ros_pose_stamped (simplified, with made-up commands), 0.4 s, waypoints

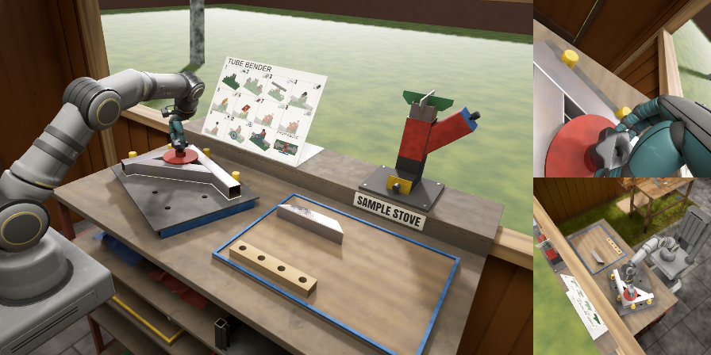R 579 120 126, -4 -10 -99, 34 93 -11, 42, tips 12 11 104, 18 66 105, 3 66 105. Base. Camera -133 -716 604, 72 50 -48, 59 -81 4
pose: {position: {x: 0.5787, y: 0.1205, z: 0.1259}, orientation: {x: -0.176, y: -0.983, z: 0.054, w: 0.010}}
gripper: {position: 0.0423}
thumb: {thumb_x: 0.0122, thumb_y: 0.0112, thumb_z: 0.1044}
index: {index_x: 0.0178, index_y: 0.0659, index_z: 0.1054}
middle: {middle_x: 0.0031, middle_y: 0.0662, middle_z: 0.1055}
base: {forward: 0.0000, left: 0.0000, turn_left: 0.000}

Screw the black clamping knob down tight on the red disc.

pose: {position: {x: 0.5799, y: 0.1202, z: 0.1254}, orientation: {x: -0.628, y: -0.777, z: 0.043, w: 0.035}}
gripper: {position: 0.0278}
thumb: {thumb_x: 0.0136, thumb_y: 0.0262, thumb_z: 0.1024}
index: {index_x: 0.0170, index_y: 0.0567, index_z: 0.1043}
middle: {middle_x: 0.0034, middle_y: 0.0609, middle_z: 0.1045}
base: {forward: 0.0000, left: -0.0009, turn_left: 0.000}
